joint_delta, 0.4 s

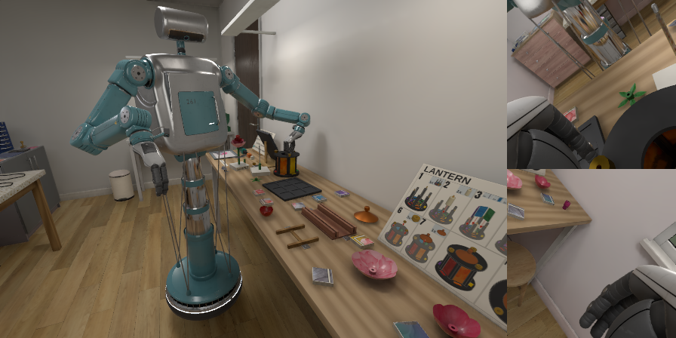R joints -4 40 5 121 25 -79 30, 400 -388 242, 0 0 -100, 97 -26 0, 30, tips 15 25 124, 21 69 125, 4 70 126. L joints 15 51 -7 61 84 -100 -122, 311 481 148, 0 0 -100, 25 97 0, 7, tips 22 -32 124, 15 -64 126, 7 -45 63. Torso joints 508. Base. Camera 1021 -691 499, -62 72 -31, 77 64 -3

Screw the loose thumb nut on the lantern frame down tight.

R497500502502501501500501t500500500i500500500m500500500 L508500490499494488473493t494479493i505526490m500500500 B500500500
